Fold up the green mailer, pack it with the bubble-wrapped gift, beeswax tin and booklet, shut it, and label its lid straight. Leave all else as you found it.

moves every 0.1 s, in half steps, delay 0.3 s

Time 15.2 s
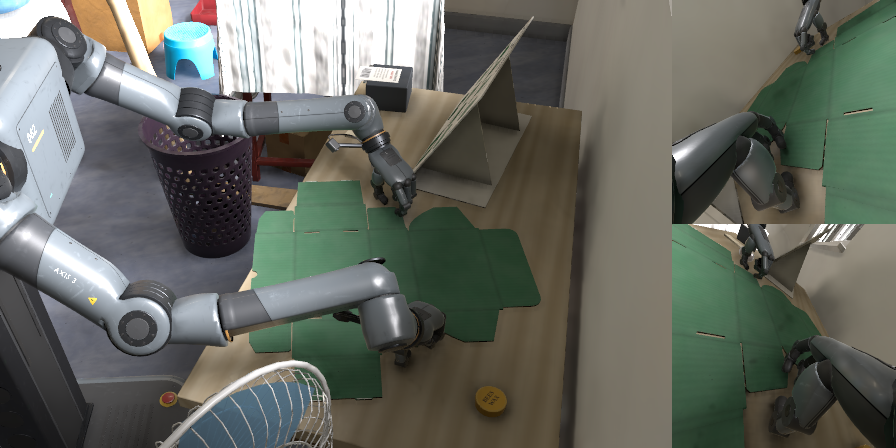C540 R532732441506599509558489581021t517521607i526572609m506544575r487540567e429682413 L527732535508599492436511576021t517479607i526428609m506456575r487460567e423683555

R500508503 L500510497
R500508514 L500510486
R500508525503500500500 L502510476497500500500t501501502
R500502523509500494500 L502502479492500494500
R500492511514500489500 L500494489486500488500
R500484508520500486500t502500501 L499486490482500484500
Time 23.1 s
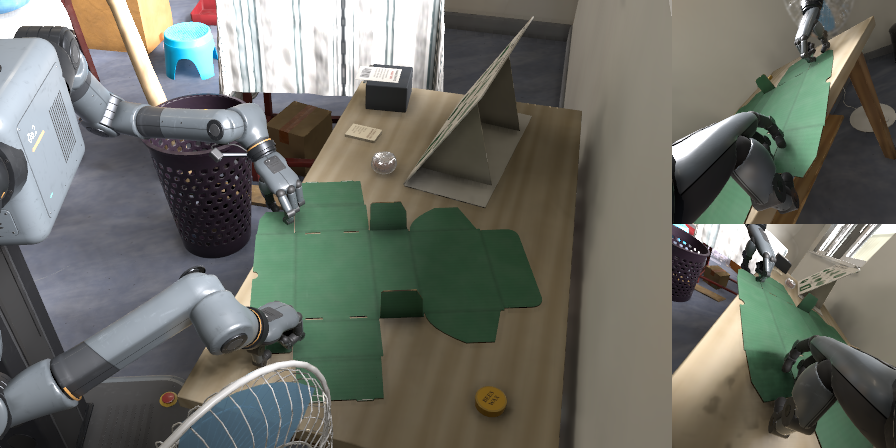C540 R472732441507599510558488581022t517519608i526572609m506544575r487540567e374700386 L467732528513598485437519575022t516480608i526428609m506456575r487460567e364699583

R498460518514502492500t503506498 L499460479490500493500t503498499
R499454534506502497500t504507497 L502456462499496499500t504497499e512510483
R499456551500504503500t505509496 L504462443504492504500e527518474
R500474572496514507500t506510496e522522534 L507482427506484509500t505497500e530528459
R504496585494524508500t507509498e517532555 L511504422504476510500t506497501e525536440
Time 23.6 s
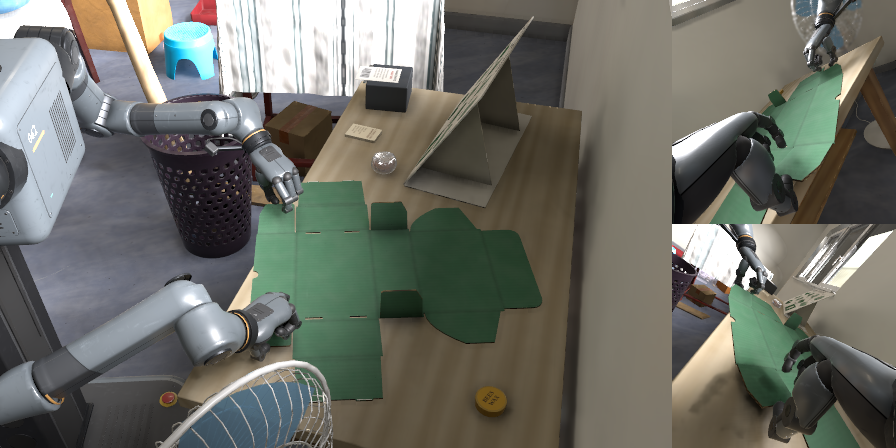C540 R471725443518595525555469577026t515515610i526572609m506544575r487540567e367701387 L468724526521595476439532572023t515481608i526428609m506456575r487460567e361699583

R506502575496532504500t500501500 L512508432504468504500e511536431
R499512565497536503500t498497501 L504516438501466501500t499500500e497534425
R498528552497536500500 L501530446500466500500t498501500
R501540544499532499500t498497501 L504542458501468499500t497502500
R502546534501522499500 L503548469501480499500
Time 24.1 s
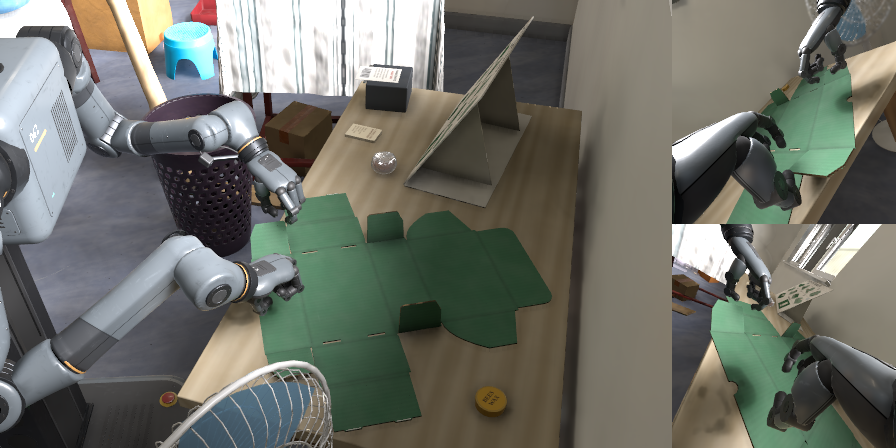C540 R472719458517597519566475571017t520525606i526572609m506544575r487540567e372706397 L470719511519597483427525564020t520478607i526428609m506456575r487460567e367706570

R501546524499512499500 L502544479501490499500
R500528511499506499500 L500528489
R499510501
hold
Lt501501501
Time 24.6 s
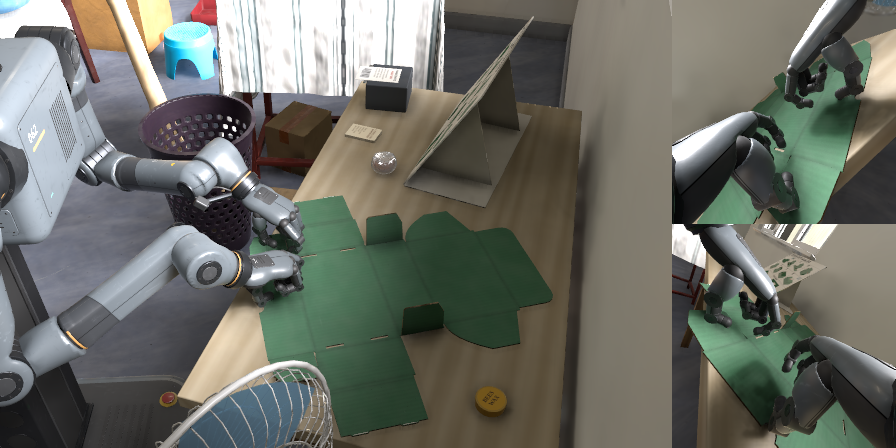C540 R472729471520597512583476550020t517521608i526572609m506544575r487540567e367711413 L471729499522597489413524542021t517479607i526428609m506456575r487460567e363712554

hold
R501496499500498500500 L500500503t502501502
R502468490500490500500 L500468514500510500500
R502440479500482500500 L500434525500522500500t502502501
R499434473499478501500 L498426532501528501500t500501500
R498442472497474503500 L495440535503532506500t499500499
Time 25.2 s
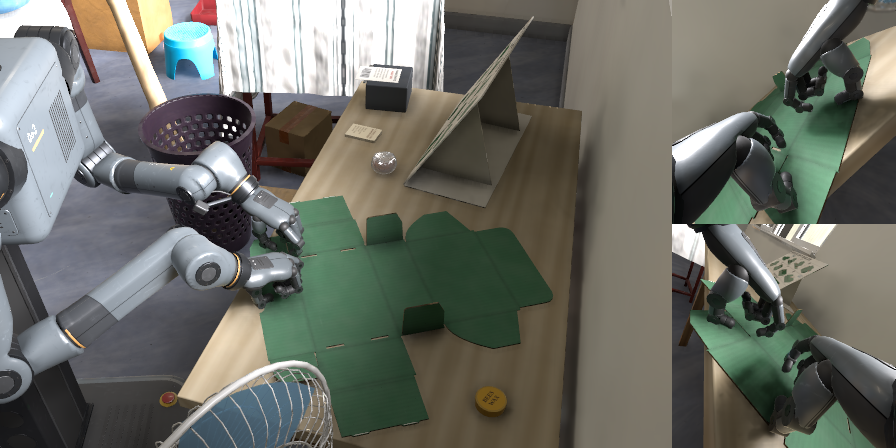C540 R472730471521597512584476549020t517521607i526572609m506544575r487540567e366712413 L470730499522597490413524542020t516479607i526428609m506456575r487460567e363712554

R498458472496472504500 L495456535504534507500
R499470470496472507500 L497466534506534506500
R499474470496472507500 L494470534506532506500
R500476472494472506500 L494474531507532504500
R509476483493474507500 L493486521511528495500
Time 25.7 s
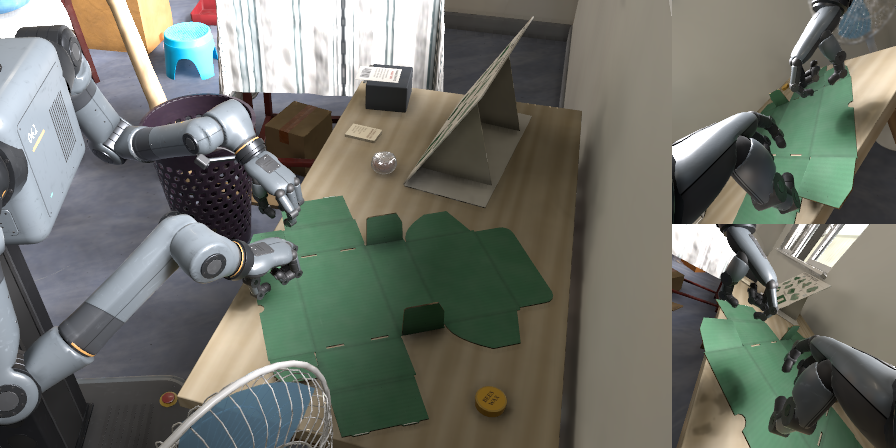C540 R471716465517597514573478565021t517521608i526572609m506544575r487540567e376708401 L469715506517598487424521562022t517480608i526428609m506456575r487460567e373706569

R524476496491476508500 L489498511513524485500
R544480519491484506500 L489506505514522480500
R559484541491492506500e589482531 L489508503515520478500
R566486551491494506500e591478542 L489510503513520476500
R567486552491494506500e588472542 L489510505515520478500
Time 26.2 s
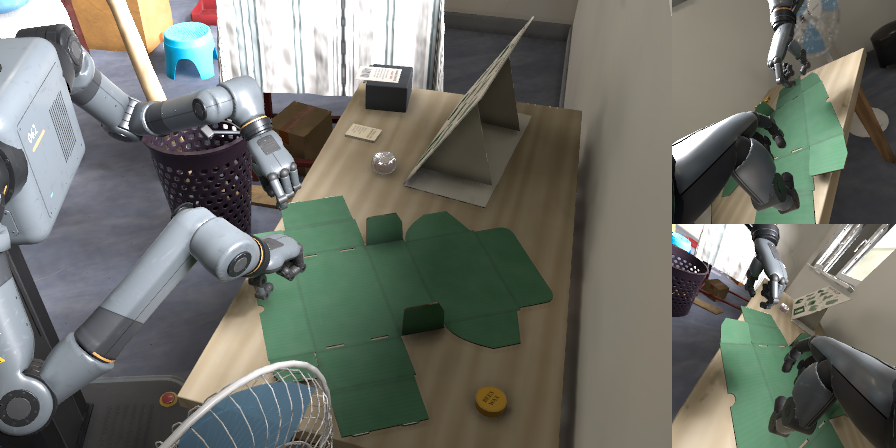C540 R472709459508599512555486583021t517521608i526572609m506544575r487540567e389701393 L467710513515599491446515583022t517480608i526428609m506456575r487460567e377700579

R566488551491496506500e583466545 L489510503515520478500
R561488546491496503500 L490508501513520479500
R538492527 L493504501509512486500
hold
R499500499500500500500
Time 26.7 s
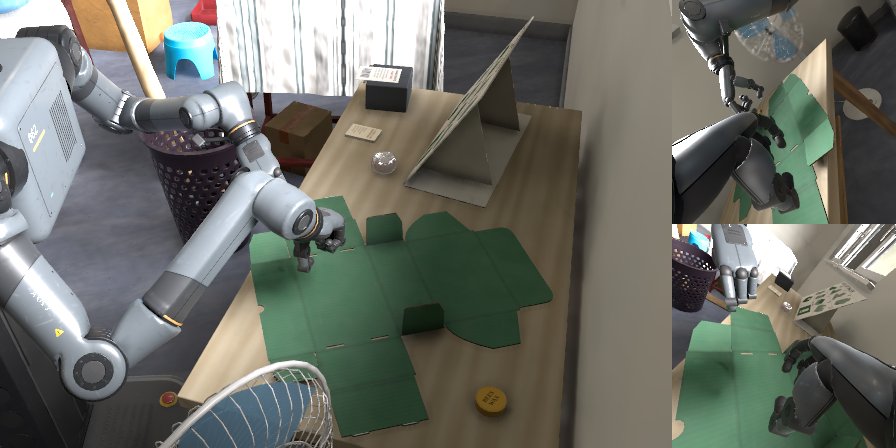C540 R491705471500600502547498588021t517521608i526572609m506544575r487540567e414694403 L464712515537593500468512594022t517480608i526428609m506456575r487460567e371697584

hold
hold
hold
hold
R500500500
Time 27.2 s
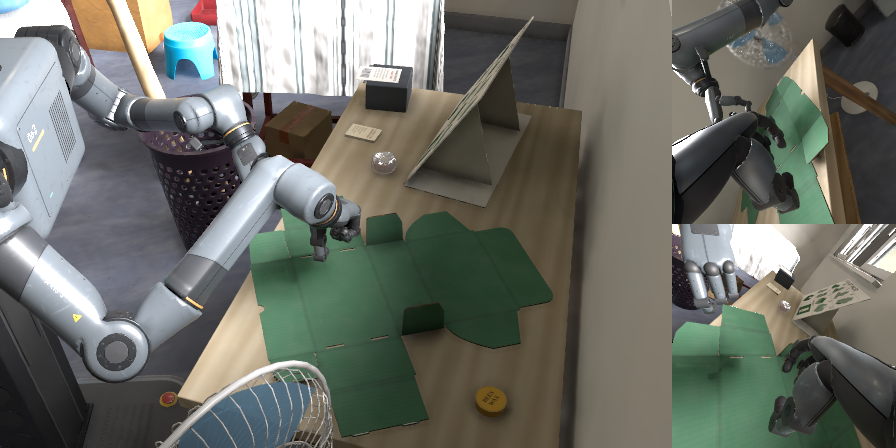C540 R495704475499600500546500589021t517521608i526572609m506544575r487540567e419691407 L464712515543590502474510596022t517480608i526428609m506456575r487460567e369696585

L499500499
R501502501
hold
R500500500
hold
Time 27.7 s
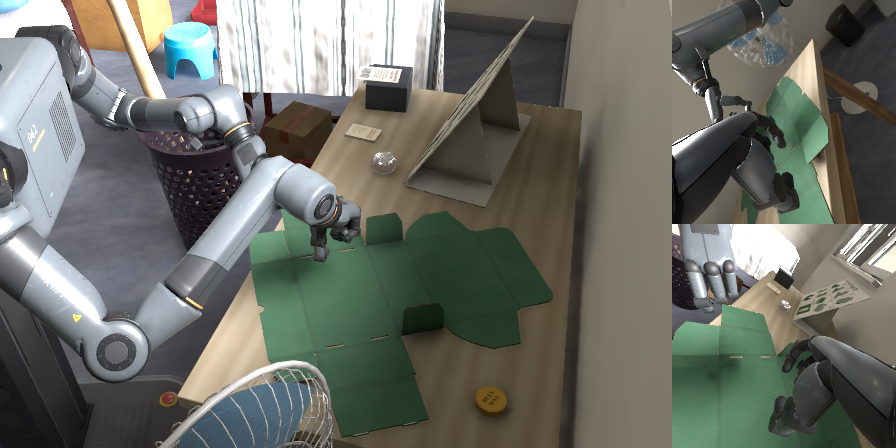C540 R496704475500600500546500589021t517521608i526572609m506544575r487540567e419691407 L464713515542591502474510596022t517480608i526428609m506456575r487460567e369696585

R489500477503502497500 L517498486497494506500t500506500i500494500
R467502440507506496500 L549498464496484515500t500511508i501489508e569522459
R453504412510508493500 L570496449495476521500t500514514i501485515
R449504402513508493500 L576496438494474523500i501489513
R448504403516510490500 L575496439493474524500
